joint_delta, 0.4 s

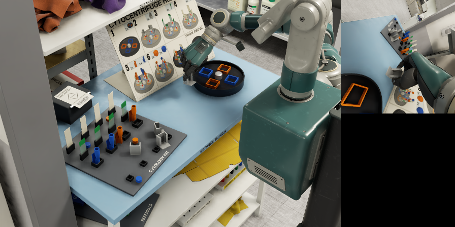R joints 83 61 -97 77 136 -59 -108, 585 -266 92, 34 13 -93, -14 99 9, 16, tips 15 26 124, 15 69 125, 6 45 63, -10 42 56, -22 42 51. Torso joints 689. Base. Camera -343 834 1113, 52 -56 -64, -74 -68 0

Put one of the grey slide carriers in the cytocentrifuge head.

R475426521185567278305485t501511497i501489498m500500500r500500500l500500500 B500500500
